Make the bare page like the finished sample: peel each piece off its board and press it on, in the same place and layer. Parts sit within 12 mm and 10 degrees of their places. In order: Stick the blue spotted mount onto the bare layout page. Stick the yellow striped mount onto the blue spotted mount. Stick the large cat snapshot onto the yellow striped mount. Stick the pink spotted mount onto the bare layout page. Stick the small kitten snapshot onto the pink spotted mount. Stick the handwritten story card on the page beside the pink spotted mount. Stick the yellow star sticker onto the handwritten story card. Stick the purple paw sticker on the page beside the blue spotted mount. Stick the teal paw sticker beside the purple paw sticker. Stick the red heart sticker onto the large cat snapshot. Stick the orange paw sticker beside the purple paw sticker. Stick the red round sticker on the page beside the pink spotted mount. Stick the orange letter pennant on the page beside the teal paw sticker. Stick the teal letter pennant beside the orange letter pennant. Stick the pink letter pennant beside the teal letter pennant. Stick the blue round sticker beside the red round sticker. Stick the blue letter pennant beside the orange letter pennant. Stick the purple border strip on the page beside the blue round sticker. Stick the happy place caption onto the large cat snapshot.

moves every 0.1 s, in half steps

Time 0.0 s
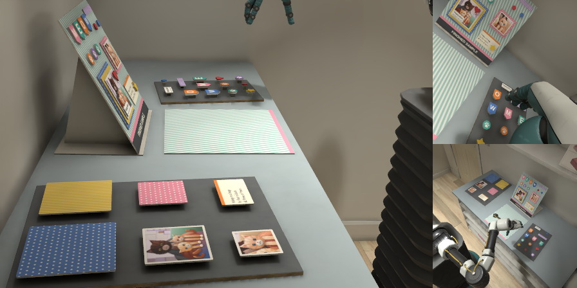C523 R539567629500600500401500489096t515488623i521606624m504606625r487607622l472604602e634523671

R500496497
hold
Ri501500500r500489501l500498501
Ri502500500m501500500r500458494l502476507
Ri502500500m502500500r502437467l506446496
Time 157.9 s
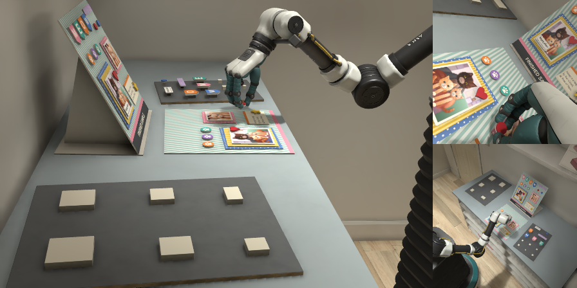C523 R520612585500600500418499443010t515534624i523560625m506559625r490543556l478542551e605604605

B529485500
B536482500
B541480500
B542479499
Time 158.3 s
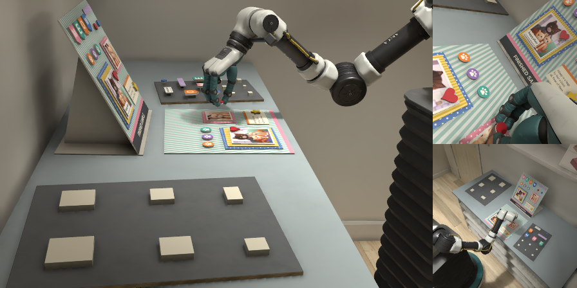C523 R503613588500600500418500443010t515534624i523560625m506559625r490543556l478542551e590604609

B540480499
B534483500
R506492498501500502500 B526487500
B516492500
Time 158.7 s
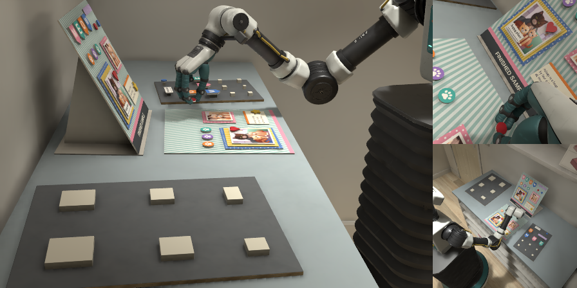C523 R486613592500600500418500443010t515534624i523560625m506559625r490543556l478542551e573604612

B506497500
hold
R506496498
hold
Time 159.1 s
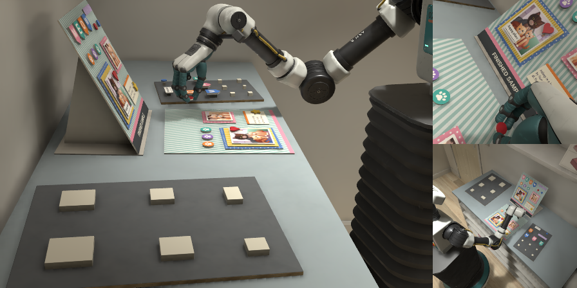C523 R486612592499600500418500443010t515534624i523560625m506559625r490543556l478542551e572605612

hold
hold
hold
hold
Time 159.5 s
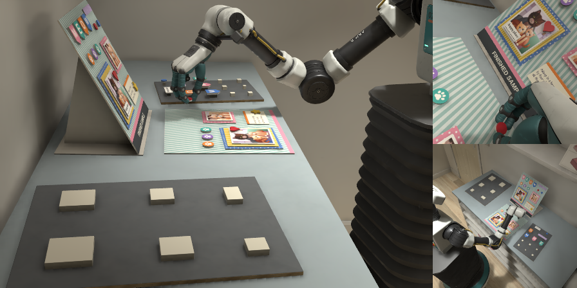C523 R485613592500600500418500443010t515534624i523560625m506559625r490543556l478542551e572604612

hold
hold
R502498499
R502508499
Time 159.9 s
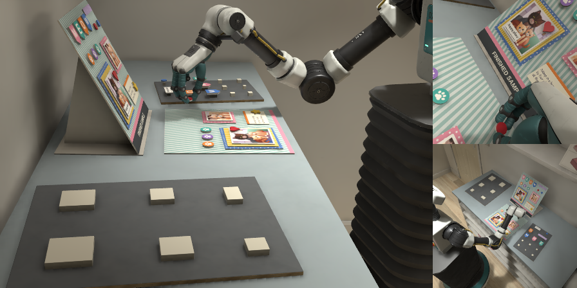C523 R485613592500600500418500443010t515534624i523560625m506559625r490543556l478542551e572604612

R503520498
R505534496
R505544496
R503538498
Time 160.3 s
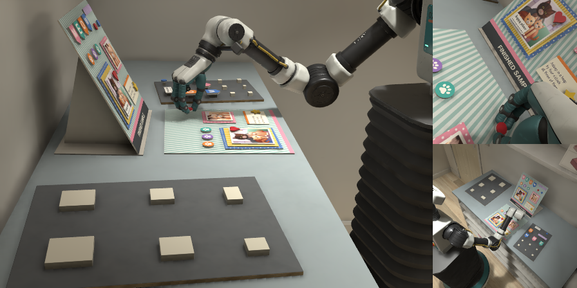C523 R485621592500600500418500443010t515534624i523560625m506559625r490543556l478542551e575607612

R503528500t501506498i500496499m500498499
R502512499500500500500t500502500i500499500m500499500
Rt500499500i500501500m500501500
Rt500497500i499503500m500503500
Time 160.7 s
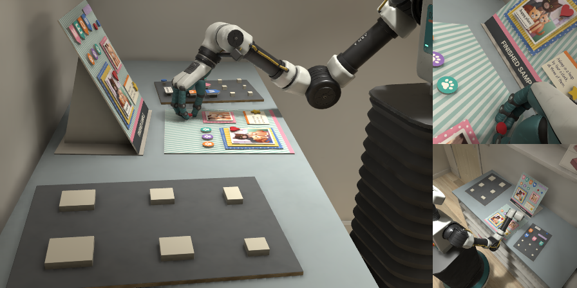C523 R485624592500600500418500443012t515533624i524561625m506559625r490543556l478542551e576608612

R503498500
Ri500502500
R503496500t500496500i500503500m500503500
R500488497i500504500
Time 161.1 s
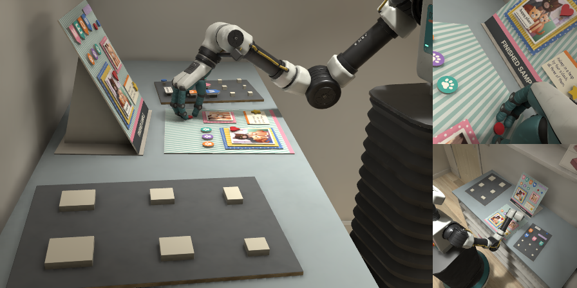C523 R485624592500600500418500443019t515529624i523564625m506563625r490543556l478542551e576608612

R496482495
R487480490i500501500m500502500r500499502l500499501
R478484485i501500500m500502500r500500504l501498505
R478492485r500499504l501497504
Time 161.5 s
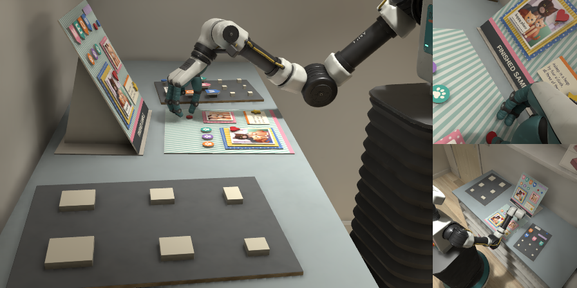C523 R481621590500600500418500443023t515528624i523566625m506566625r490542559l478540554e573606609

R484500490r500498506l500499504
R493508495l500500503
R499512498r500499504l500500503
R502510499
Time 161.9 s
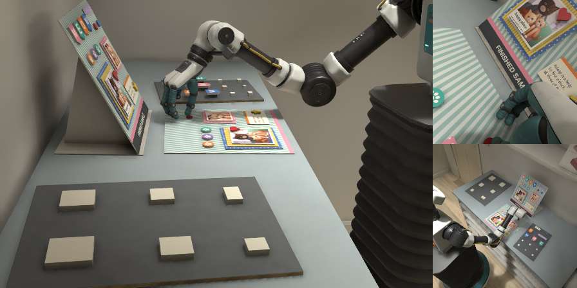C523 R480623589500600500418500443023t515528624i524566625m506566625r490540565l478540558e571605607

Rt500499501r500500502
Rl501500501
hold
R504506499
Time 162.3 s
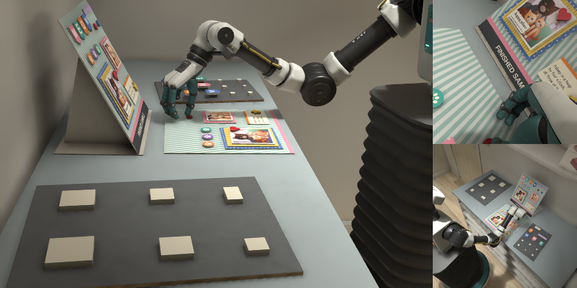C523 R479623589500600500418500443024t515527624i524566625m506566625r490540566l479539559e571605607

R504492499
R504476505t500493500i500507500m501507500
R506460526500496500500t500486500i500512500m501512500
R511452555501492502500t500489500
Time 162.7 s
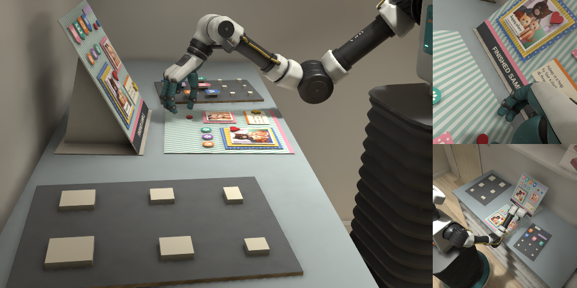C523 R480618593500600500419501442042t515518624i524575625m507575625r490540566l479540559e570604609

R513458584501490502500t500494500m500506500
R514468601498488501500t500499500
R513476610499486498500
R513480610499486498500
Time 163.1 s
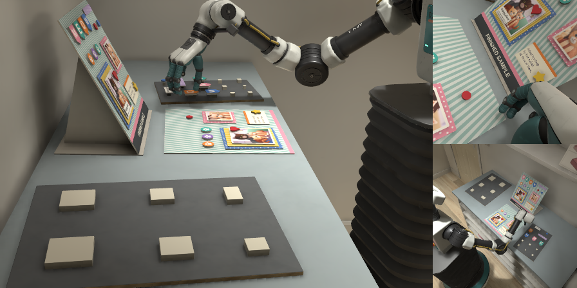C523 R482612614500600500424500434048t515515624i524578625m507578625r490540566l479540559e571597629

R513482600500486500500
R514486588500488500500
R511488565500492500500
R508490545500496500500
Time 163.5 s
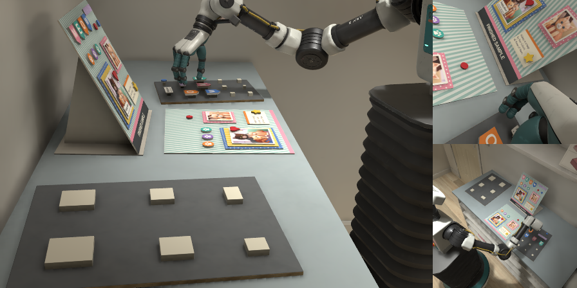C523 R484610631500600500430500429048t515515624i524578625m507578625r490540566l479540559e574588644

R505494522
hold
hold
hold
R503506498501498502500
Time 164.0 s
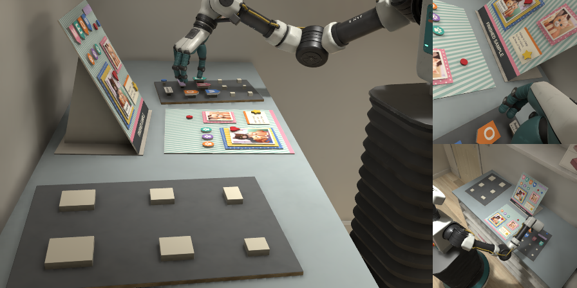C523 R484610633500600500430500429048t515515624i524578625m507578625r490540566l479540559e574587646

R503520498
R503534498
R502542499t500502500
R502538499t501506499i500498500m500498499r500500499
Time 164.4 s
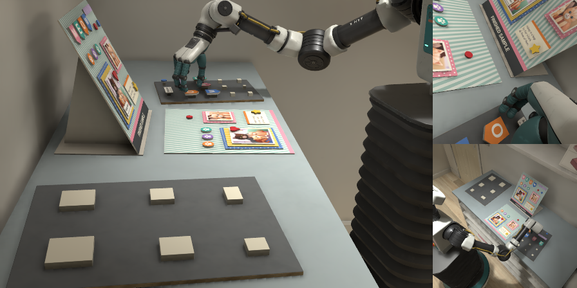C523 R484618633500600500430500428047t515516624i524578625m507578625r490540566l479540559e576589645

R503528498t500501500i500500501m499500500r499500500
R503512498t500504500i500498500m500498500r500500499
Rt500499501i500499500r500500501
R502496499t500499500
Rt500504500i500495500m500496500
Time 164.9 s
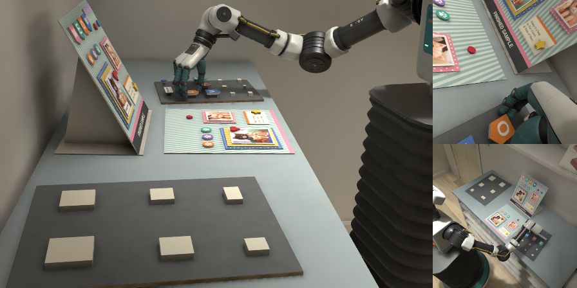C523 R484621633500600500430500428043t515518625i524576625m506576625r490540566l479540559e576591644

hold
Ri500495500m500496500
Rt500499500i499500500m500496500
Rt500504499i500499500m500499500r500500499
Rt501509498i499497499m500498499r500500497l500500498
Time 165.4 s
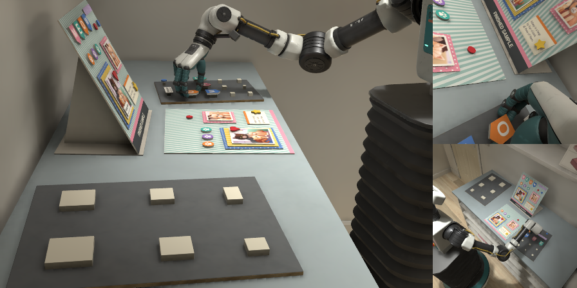C523 R484621633500600500430500428037t515520625i524573625m506573625r490540566l479540559e576591644

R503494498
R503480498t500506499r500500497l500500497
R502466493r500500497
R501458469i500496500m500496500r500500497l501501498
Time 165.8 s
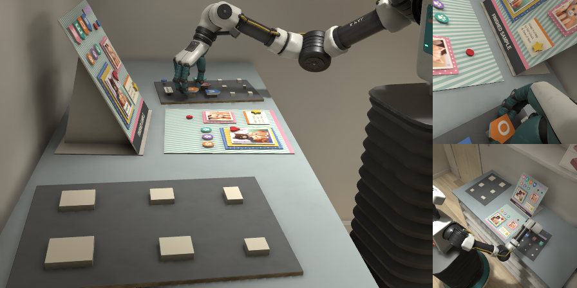C523 R484618632500600500430500428036t515522624i523572625m506573625r490540563l479540556e576590645

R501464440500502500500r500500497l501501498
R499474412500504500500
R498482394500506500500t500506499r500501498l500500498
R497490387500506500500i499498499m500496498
